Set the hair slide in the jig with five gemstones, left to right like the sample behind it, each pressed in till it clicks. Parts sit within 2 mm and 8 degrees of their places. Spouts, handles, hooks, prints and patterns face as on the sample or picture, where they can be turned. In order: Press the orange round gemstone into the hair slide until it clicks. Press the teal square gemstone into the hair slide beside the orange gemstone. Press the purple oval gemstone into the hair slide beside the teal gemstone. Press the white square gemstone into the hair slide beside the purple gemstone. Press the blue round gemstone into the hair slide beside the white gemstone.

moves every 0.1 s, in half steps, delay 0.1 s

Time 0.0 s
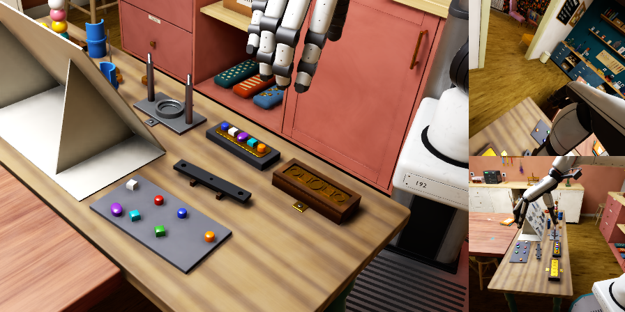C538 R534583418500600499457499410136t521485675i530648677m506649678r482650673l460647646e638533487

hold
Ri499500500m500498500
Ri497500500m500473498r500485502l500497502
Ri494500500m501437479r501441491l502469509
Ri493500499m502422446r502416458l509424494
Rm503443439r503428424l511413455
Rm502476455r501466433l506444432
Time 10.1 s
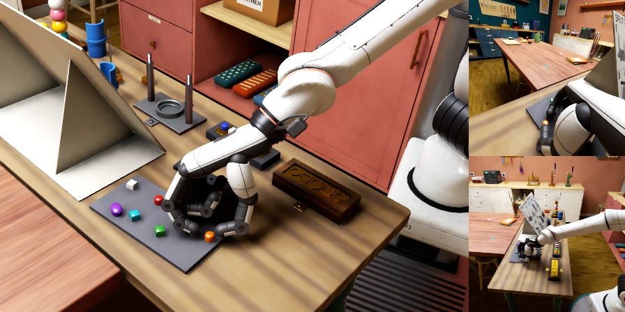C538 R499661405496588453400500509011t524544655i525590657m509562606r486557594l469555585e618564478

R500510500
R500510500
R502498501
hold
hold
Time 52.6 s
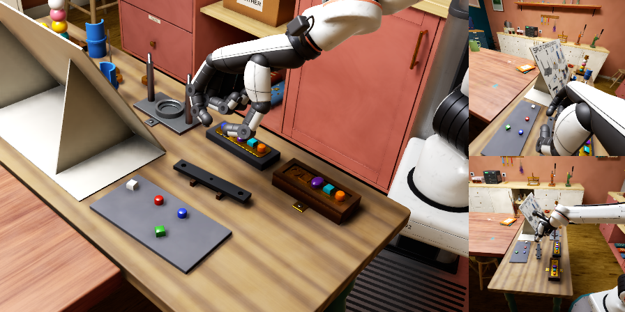C538 R499629435470588463423500564011t525544655i525590657m509562605r486557594l470556584e637563488

R463506495502536501500
R465508495500536500500
R466510494500538500500
R464512493502538501500
R464512493502536501500
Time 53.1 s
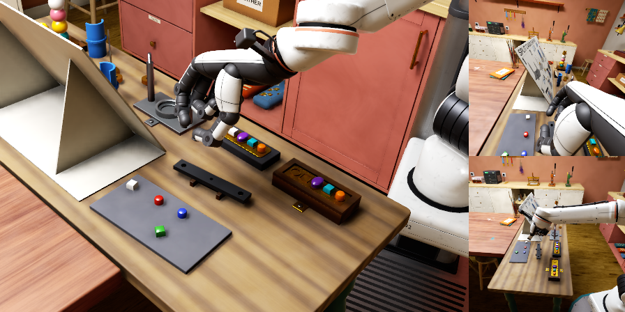C538 R489631434459588476450500587011t525544655i525590657m509562605r486557594l470556584e621563478

R463514495500536500500
R463516495500538500500
R464518493500538500500
R462518492500536500500
R461520494500536500500
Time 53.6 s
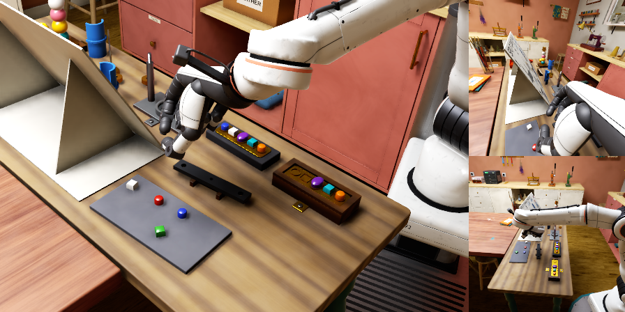C538 R478635433453588492484500599011t525544655i525590657m509562605r486557594l470556584e602570464

R461526494502536501500
R461530494502536501500
R461536494500536500500
R463542495500536500500
R468552499499532502500
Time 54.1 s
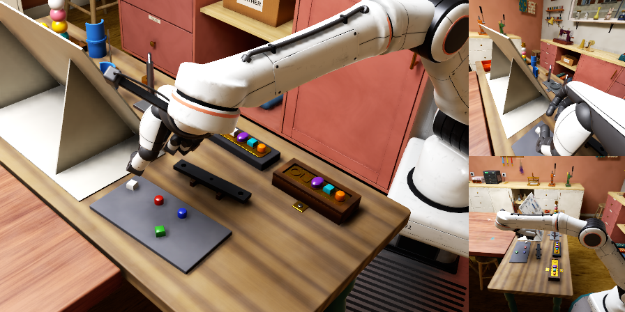C538 R468643432454588509519500598011t525544655i525590657m509562605r486557594l470556584e581587450

R476560505499524502500
R487550510502514501500
R497536512500506500500
R502520510499502502500
R504508506
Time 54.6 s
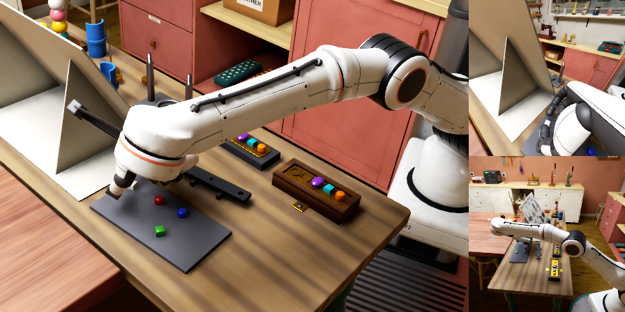C538 R462656433457588518538500593011t525544655i525590657m509562605r486557594l470556584e568603445

R502500501
hold
hold
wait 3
R504498502
R505496502
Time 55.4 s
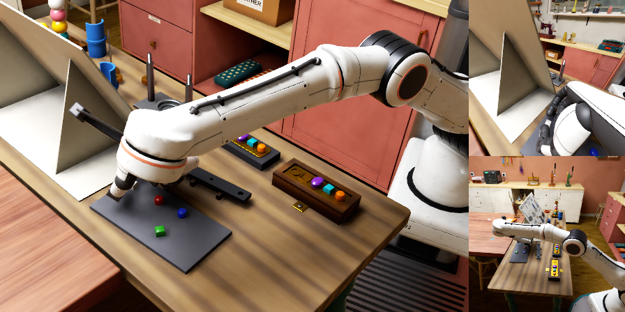C538 R462658434456588518538500592011t525544655i525590657m509562605r486557594l470556584e569602445

R504496502
hold
hold
hold
R504500502
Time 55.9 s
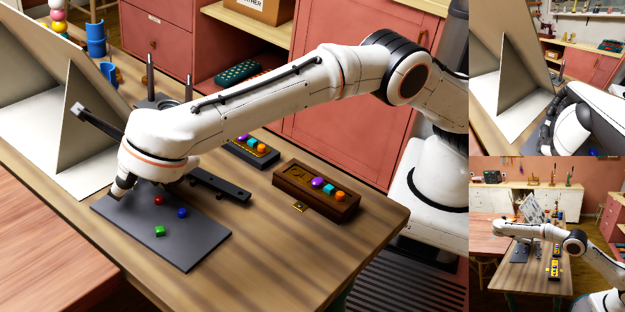C538 R462658434456588518538500593011t525544655i525590657m509562605r486557594l470556584e569602445

R507502505500502500500
R510502507
R510502507
R508504506
R503506503
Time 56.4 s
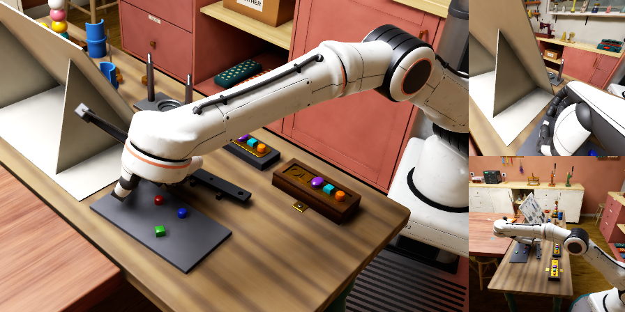C538 R464659435456588518539500592011t525544655i525590657m509562605r486557594l470556584e570600446

R502510501
R502510501
R502508501
R502508501
R504510502
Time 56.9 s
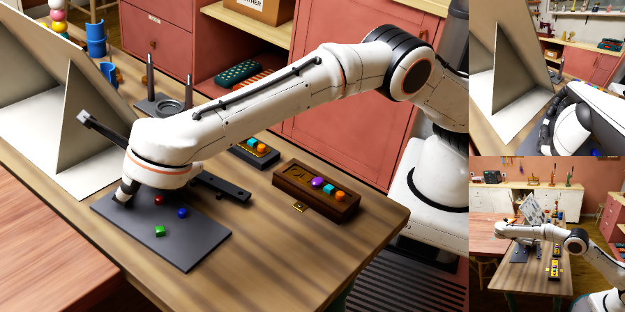C538 R464662435456588518539500592011t525544655i525590657m509562605r486557594l470556584e570600446

R504508502
R502496501t499500500
hold
hold
hold
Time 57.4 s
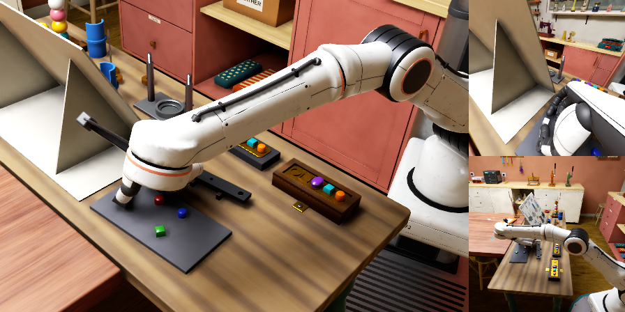C538 R464662435457588518539500592010t525544655i525590657m509562605r486557594l470556584e570600446

hold
hold
R502494501
R502490501
hold
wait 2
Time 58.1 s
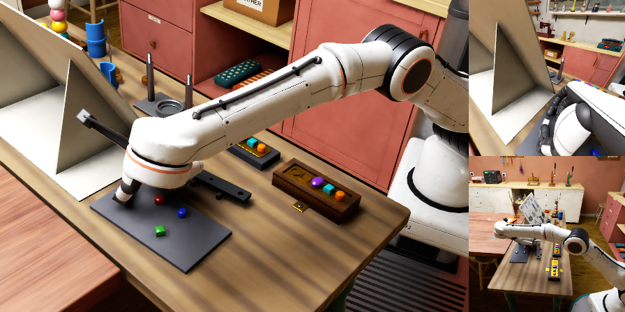C538 R464661435457588518539500592010t524544655i525590657m509562605r486557594l470556584e570600446

R503496503t500505500i501495500
R504496506
Ri500495500
Rt500503500i500495500
Ri500495500
Rt500502500i501495500
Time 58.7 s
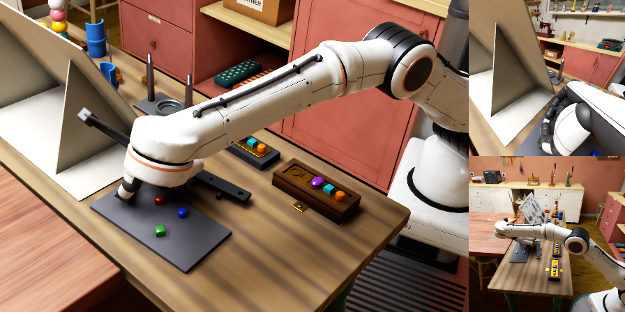C538 R464661436456588518539500592002t525549655i525583657m509562606r486557594l470556584e570599447

Rt500503500i501495500
Rt500499500i500498500
Rt500501498i500498498m500500499r500500499
Rt500504497i500496497m500500496r500500496l500500497
Rt501506497i501495497m500499495l501500496
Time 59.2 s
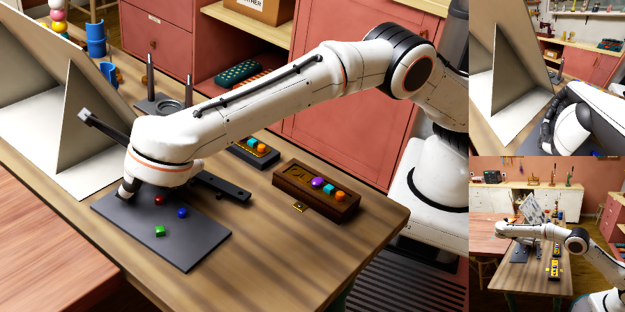C538 R464661436457588518539500592000t524549655i526580657m509562605r486557593l470556584e570599446

Rm500500495r500500496
Rt501507497i501494497m500500495r499500496l501501496
Rm500500496r499500496
R502492501m500500496r500500496l501501497
R504484502m500500496r500501496l500501497
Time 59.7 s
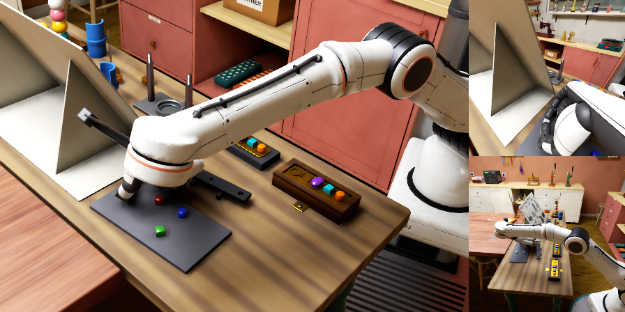C538 R464661436457588518539500592000t525550654i526580657m509562597r486557587l470557578e570599446

R506470501500496500500
R510454502500492500500m500500496r500501496l500501497
R518440504500482500500m500500496r500501496l500501497
R529438504500472500500
R535440505500466500500m500502498r499502498l500501498
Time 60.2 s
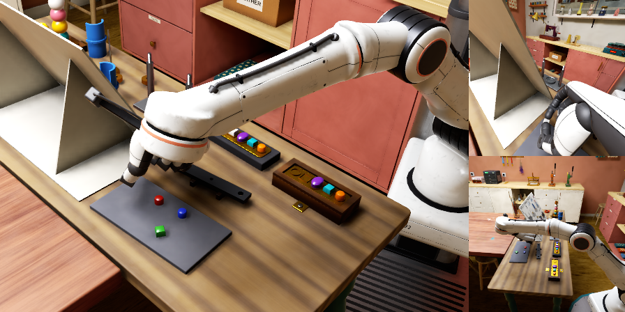C538 R467651436455588514529500596000t525550654i526580657m509562591r486558581l469558573e575593449

R539450506498464499500
R538462508498464499500
R536466507500464500500m500501499r500502499
R537470505501464498500
R537472505501464498500
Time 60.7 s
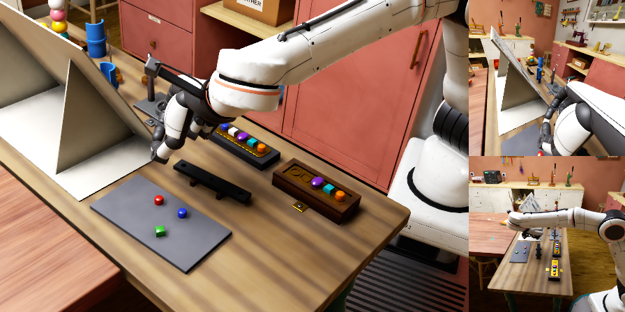C538 R476639437453588498495500600001t525550654i526580657m509564589r486561579l469559572e595574461

R536476507500464500500
R536480507498464499500
R536482507498464499500
R536482507500464500500
R536482507500464500500
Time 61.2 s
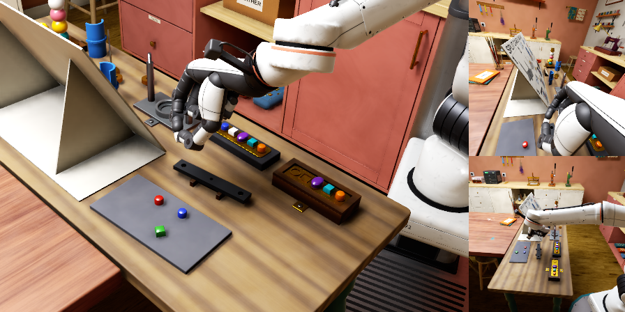C538 R486634437457588482461500592002t525550654i526580657m509564589r486561579l469559572e614565474

R534486506500464500500
R534488506498462499500
R534488506498462499500
R534488506500464500500
R534490506500464500500
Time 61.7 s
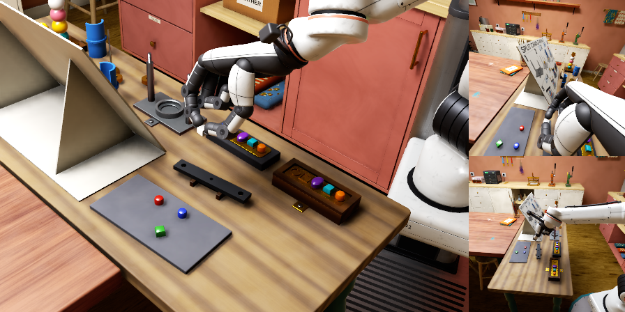C538 R495631438466588468431500573002t525550654i526580657m509564589r486561579l469559572e631563485

R534494506498464499500
R534494506498462499500
R535496505500462500500
R534496506500464500500
R534498506499464497500
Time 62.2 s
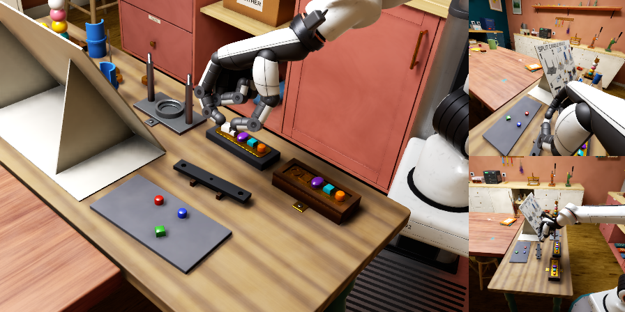C538 R505630439479588459410499545002t525550654i526580657m509564589r486561579l469559572e645564490

R534500506499464497500
R533500506498462499500
R533502504498462499500
R533502504498462499500
R535504505499462497500
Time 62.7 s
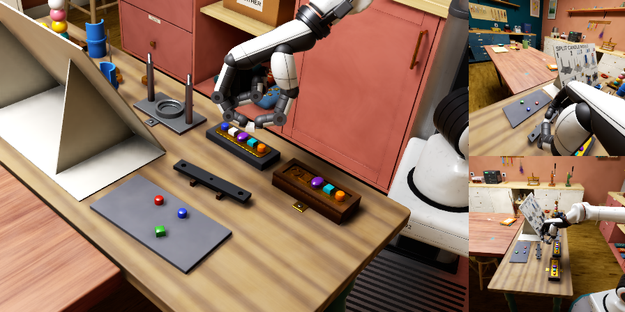C538 R515630440494588454401500512002t525550654i526580657m509564589r486561579l469559572e653565489

R535508505499462497500
R535510505499462497500
R535510505498462499500
R536512503498462499500
R538514504499460497500
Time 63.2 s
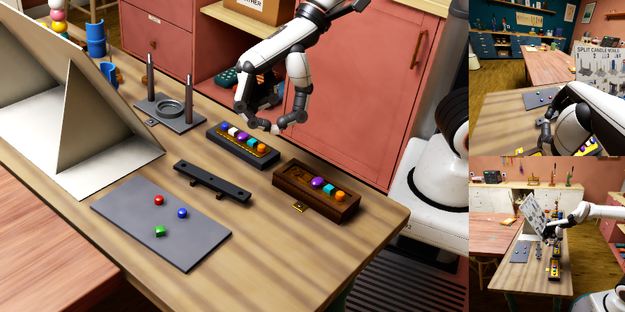C538 R525632441510588454403499477002t525550654i526580657m509564589r486561579l469559572e652565486

R537518505499460497500
R537522505499462497500
R535526505500462496500
R538532504500460496500
R538538504500462496500
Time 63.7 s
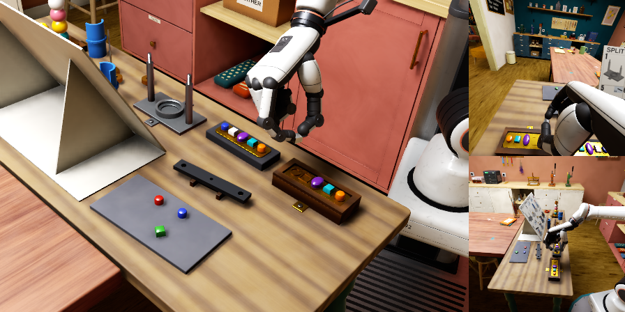C538 R536638443525589461417499444002t525550654i526580657m509564589r486561579l469559572e646564484

R532548501501466498500
R525558498501470498500
R514554493500480496500
R504542491499490497500
R499528493
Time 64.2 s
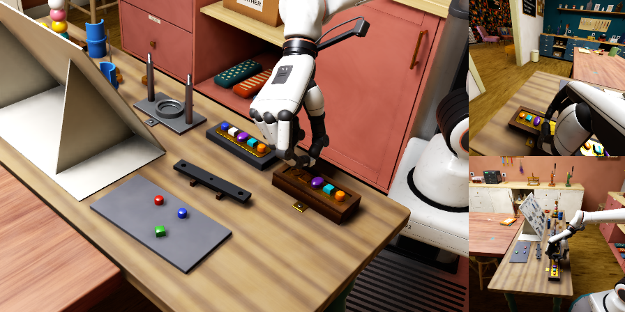C538 R543651442535588469434500425002t525550654i526580657m509564589r486561579l469559572e636563484

R498514495
hold
hold
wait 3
R500500500
R498502499
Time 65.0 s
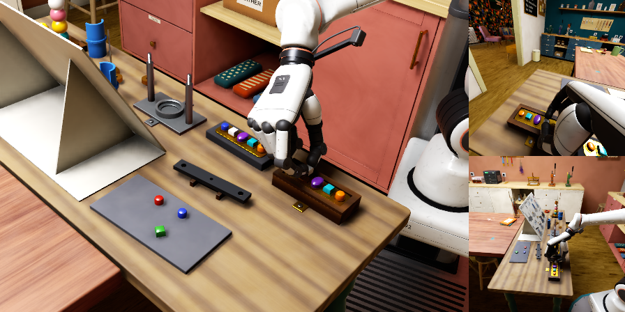C538 R542654441535588469434500425002t525550654i526580657m509564589r486561579l469559572e633563485

hold
hold
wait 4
R502502496500498500500t501511496i502490495m500499502r499500501l501500501
R501506494t502516493i503485492
R501508494t502517492m500500501
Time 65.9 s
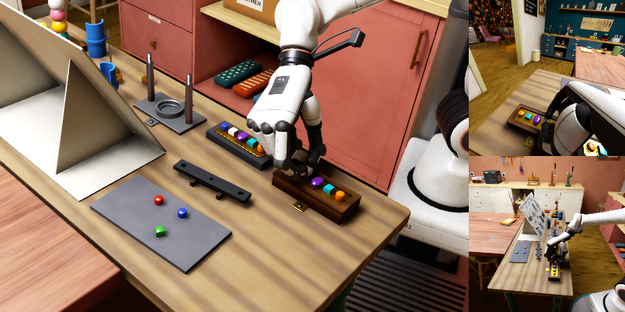C538 R542655441535588469434500424001t525550655i526580657m509564589r486561579l469559572e633563485

R499508497t502518492i503484491m500500499r500500499
R499508497
R499506497m500500499l500500499
R500510500
R502518501
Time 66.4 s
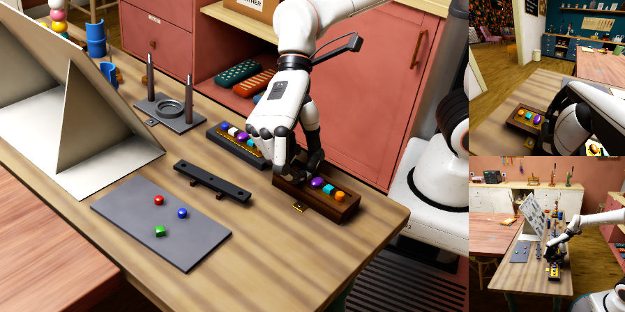C538 R542656440536588469435500424001t524550655i526580657m509564589r486561580l469559573e631563485

R504522502
R504526502
R504530502
R504534502
R504534500
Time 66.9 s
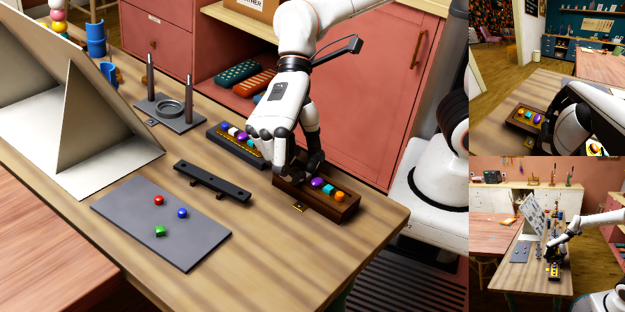C538 R542657440535588469435499424001t526550654i526581656m509564589r486561579l469559572e631562485

hold
hold
R504514500t500509497i502491497
R504500500t500500501i500499500
R504496500501500498500t500499500i500501500
R503494499t500498499i499502499
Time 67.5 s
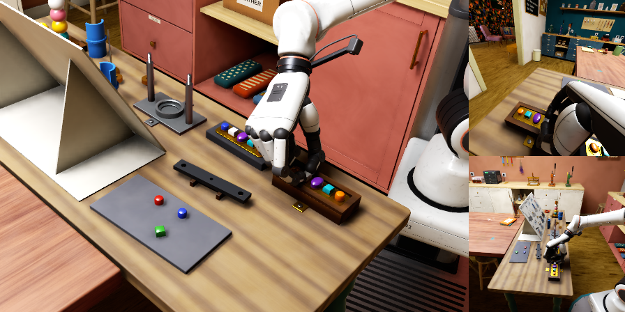C538 R542658441535588470435500424001t527549655i526580656m509564589r486561579l469559572e631563485

R501488498t500497500i499503500
R495480498498502499500t500496500i499505500m500500502r500499501l500499501
R483472495496504494500t499496500i499507500m500499508r500500505l501498505
R470468489491506490500i499505500m500499508r500498505
R458470481485510485500t498499501i499503501m500500509r500498510l501498508
